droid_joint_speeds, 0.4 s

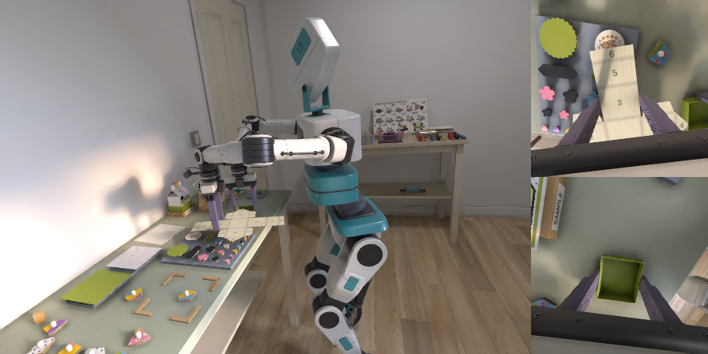R joints 99 13 -105 97 -83 76 -5, 412 -5 871, 0 0 -100, -100 5 0, 75. L joints 104 36 -107 93 -79 82 51, 497 182 917, 0 0 -100, -5 -100 0, 74. Torso joints 331. Base. Camera 267 1195 1377, 3 -96 -29, -99 1 -12

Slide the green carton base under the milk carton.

[0.00, 0.00, 0.00, -0.01, 0.00, 0.00, 0.00, 0.24, 0.00, 0.00, 0.00, 0.00, 0.00, 0.00, 0.00, 0.45, 0.000, 0.000, 0.000, 0.000]
